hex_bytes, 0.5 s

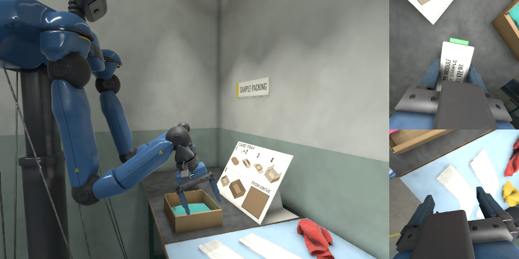R 24 306 712, 34 94 4, 93 -34 11, 94. L -16 337 1247, 21 97 -15, -59 1 -80, 58. Base. Camera 462, 0 10 100, 100 1 0

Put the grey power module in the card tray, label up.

800800800800800800000ABEC858B27437F2AB36DC800800800
